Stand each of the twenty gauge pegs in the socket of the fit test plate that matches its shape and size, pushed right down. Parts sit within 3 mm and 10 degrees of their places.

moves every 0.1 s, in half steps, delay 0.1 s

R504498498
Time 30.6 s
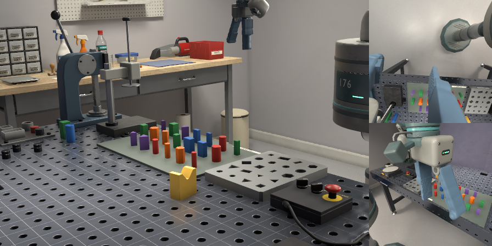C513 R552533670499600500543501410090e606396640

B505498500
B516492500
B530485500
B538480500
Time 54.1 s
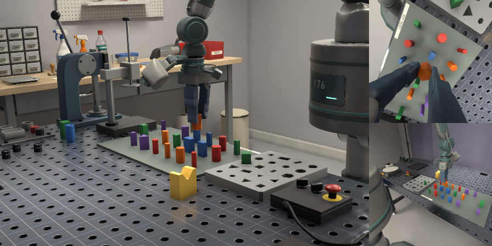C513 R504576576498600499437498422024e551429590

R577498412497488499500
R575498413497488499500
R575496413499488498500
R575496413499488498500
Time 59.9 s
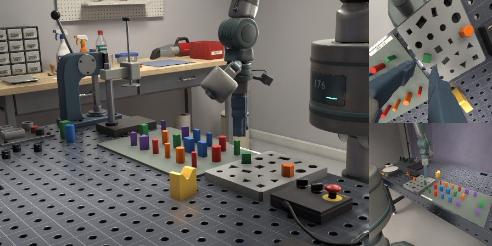C513 R529577544500600499480499402035e565427566

R440516572501488502500
R453526557503490501500
R469530536503494501500
R485530519
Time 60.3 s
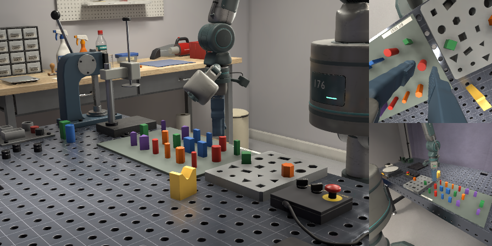C513 R518581557500600499488499401035e556430576

R497520508
R501508502
hold
hold
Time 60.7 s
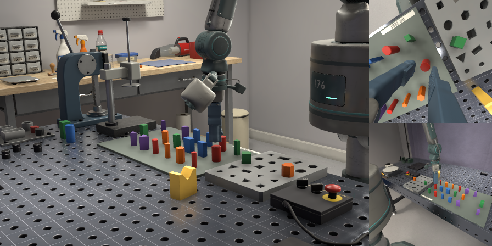C513 R516585558499600500489500401035e553434576

hold
hold
R503498501
hold
R504498498
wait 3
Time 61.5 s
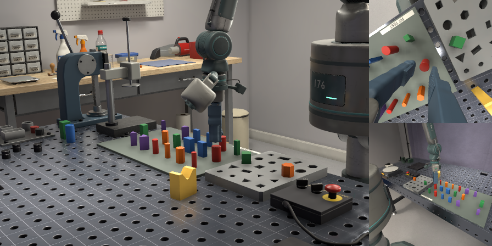C513 R516585558499600500489500401035e554434576

R501508502
R501520502
R502532504
R502538504
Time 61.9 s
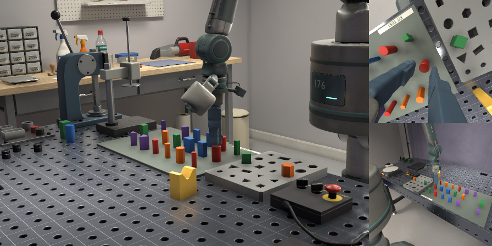C513 R516588558499600500489500401035e553436576

R503532501
R503522501
R502510504
hold
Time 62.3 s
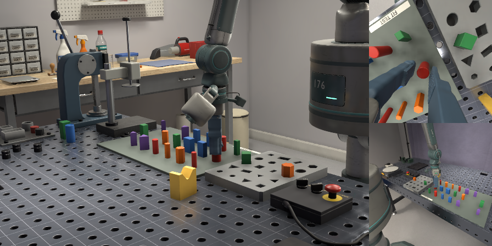C513 R516594558499600500489500401035e550442575

R503498505
hold
R503498501500500500465
hold
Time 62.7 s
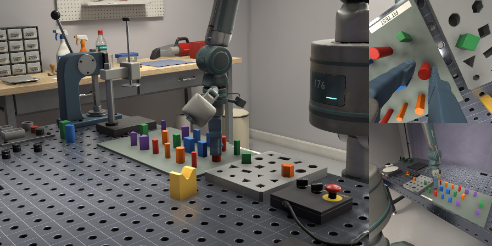C513 R516594559499600500489500401035e550442575

hold
hold
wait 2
R501488502
R501474502
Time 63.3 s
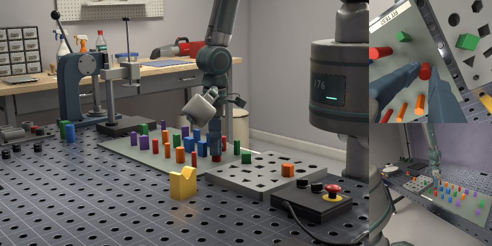C513 R516594559499600500489500401024e550442575

R501456502
R503444501
R513434491500498500500
R535432476500494500500
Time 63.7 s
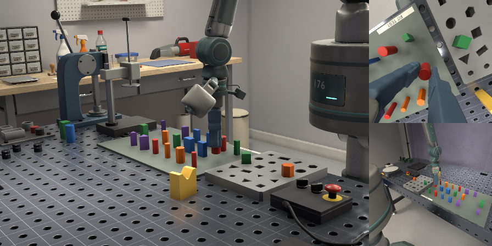C513 R516587559499600500489500401024e552436576

R558442460500490500500
R576464446498488501500
R585484437497488499500
R587494436499488498500
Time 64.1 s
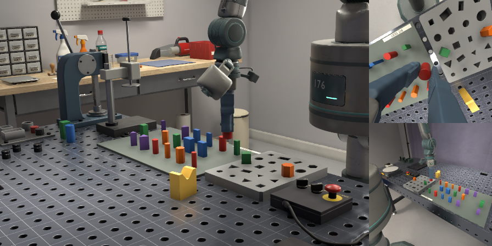C513 R526576552498600499494499400024e562425572

R588498438499488498500
R589498437497486499500
R589498437497486499500
R588498438497488499500
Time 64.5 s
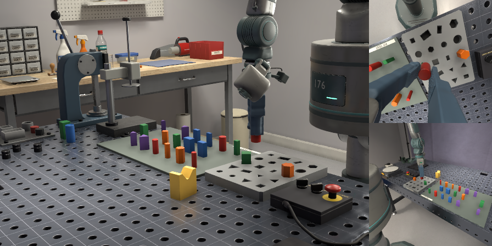C513 R544576538499600499503499400024e571423562

R584506440497488499500
R581516444497488499500
R565532456499490498500
R542544472499494498500
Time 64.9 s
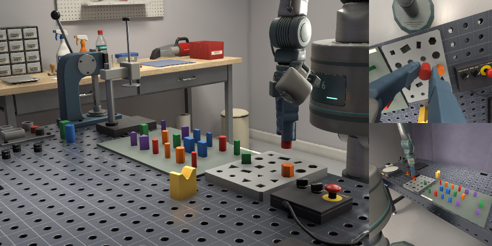C513 R562578526499600497512498401024e582423551

R519548488
R505536497
R504520503
R502508504
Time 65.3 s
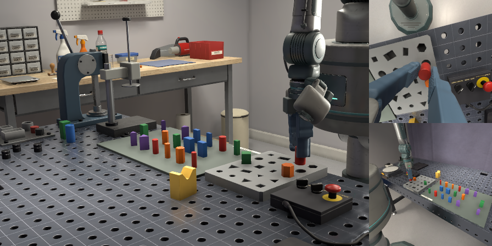C513 R567587521500600497515497401024e582431544

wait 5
R502496504
hold
hold
hold
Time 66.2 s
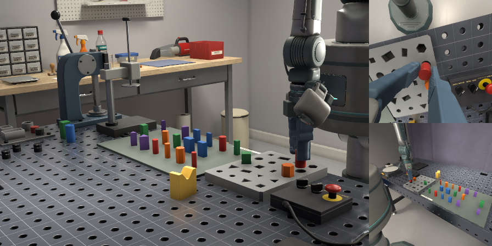C513 R567588522500600497515497401024e582432544

R502504504
R502510504
R501512502
R501512502
R501514502
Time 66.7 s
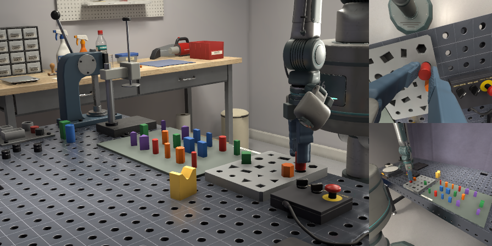C513 R567590522500600497515497401024e581434543

R501516502
R502518504
R502516504
R502510504
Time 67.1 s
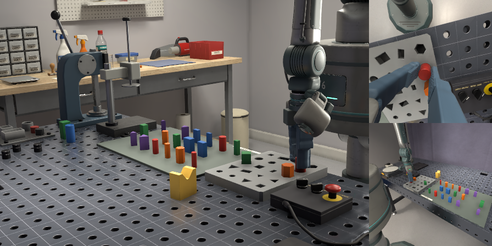C513 R567594522500600497515497401024e581437542

hold
hold
R502502504500500500510
R502502504500500500507
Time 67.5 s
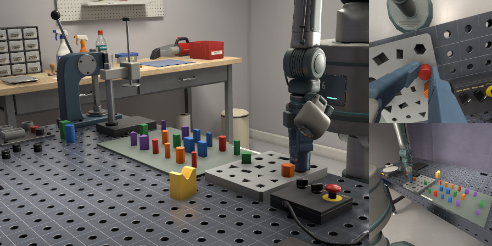C513 R567595522500600497515497401024e580438541

hold
hold
R501496502
R500492500
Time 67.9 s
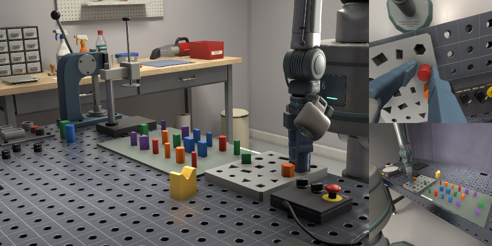C513 R567595522500600497515497401031e580438541

R500480500
R500466500
R501448502
R501434502
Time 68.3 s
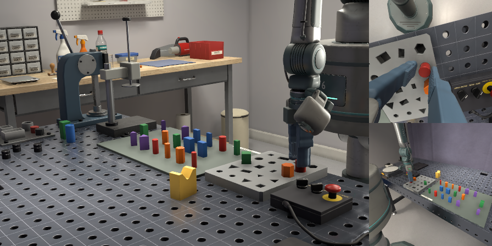C513 R567591521500600497515497401031e581435542

R490430516
R470440547
R448458575
R436478590
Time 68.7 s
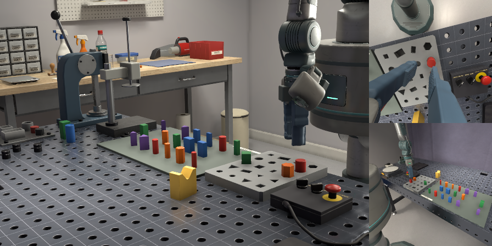C513 R563578527499600497515497401031e583424550

R433492594
R434498596503500501500
R437498597
R435498598
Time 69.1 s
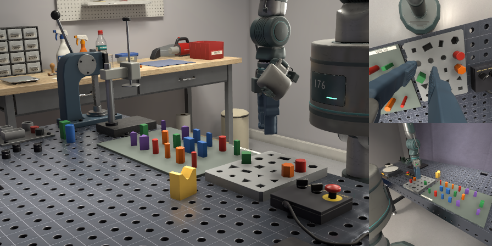C513 R548577548499600497515498401031e570421566

R434498596
R432498597
R434498596
R434498596503500501500
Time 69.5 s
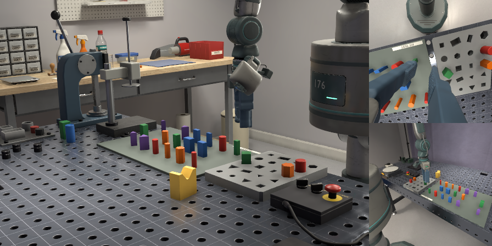C513 R536577565499600497515498401031e562421577

R433500594
R433500594
R431500595
R433498594
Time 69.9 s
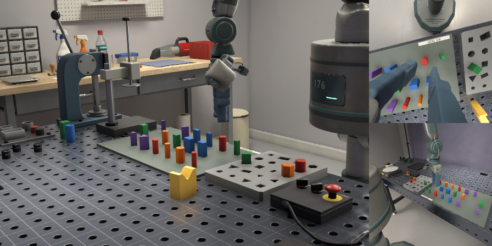C513 R522577584500600498515498401031e555423592

R433498594503500501500
R433498594
R434500591
R436504590
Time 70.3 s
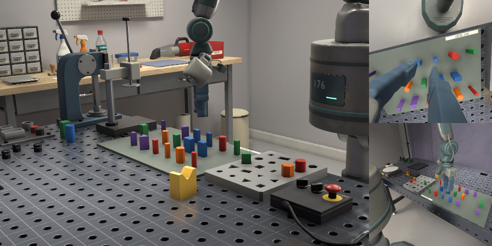C513 R507577603500600499515499401031e550426606

R445516579
R457526562503500501500
R472532538
R487530520
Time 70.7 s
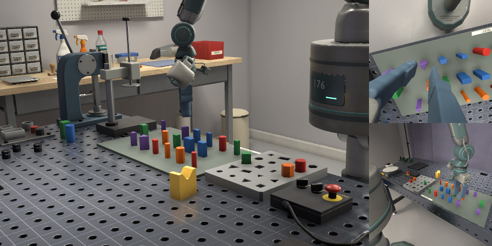C513 R496581619500600499515499401031e545433617

R496520506
hold
hold
hold
hold
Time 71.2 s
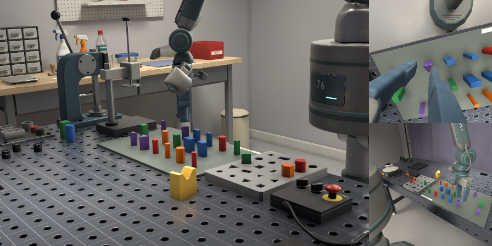C513 R495585620499600500515500401031e543438619

R504498498
R504498496
hold
hold
hold
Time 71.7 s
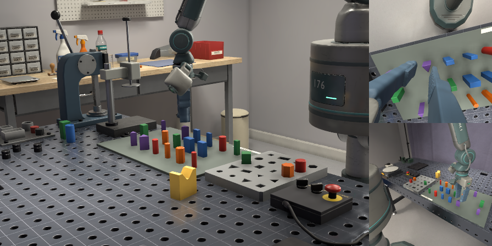C513 R495585620499600500515500401031e543438618

R504508498
R503520496
R503532496
R502536499
R502530499
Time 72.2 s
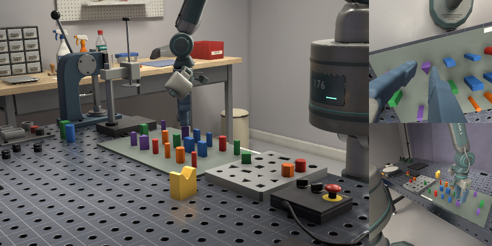C513 R495590619500600500515500401031e541443618

R504522500
R503510501
R502504504
hold
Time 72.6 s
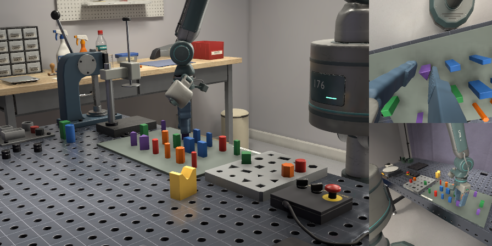C513 R496594620500600500515500401031e540445618

hold
R503496501
R503496501501500502469
hold
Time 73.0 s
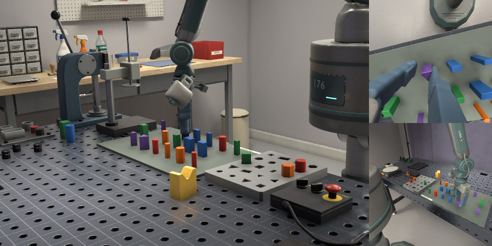C513 R495594620499600500515500401031e540445619

R504496498500500500500
hold
R502488499
R502474499
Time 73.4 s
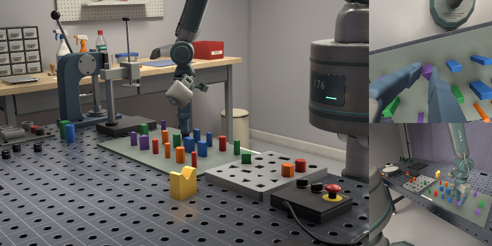C513 R495594620499600500515500401020e540445619

R502456499
R504444498
R508434485
R516430456
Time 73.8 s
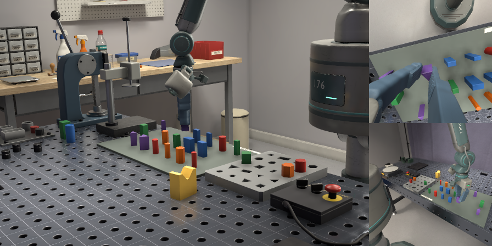C513 R495585620499600500515500401020e542439619

R526440427
R534464403499500498500
R538484394
R538494389497500499500
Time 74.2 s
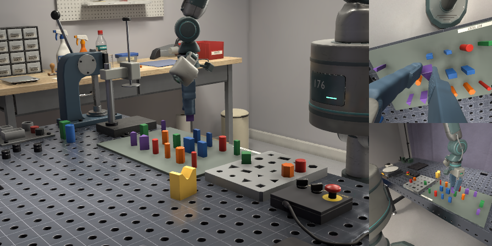C513 R501576604499600500515500401020e548429610

R538496389
R538498389
R539498391
R539498391
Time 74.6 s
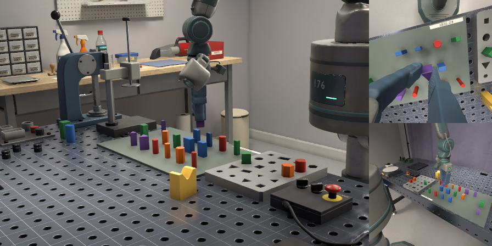C513 R508576582499600499515500401020e551427596

R538498389497500499500
R537498390
R537498390
R538498392
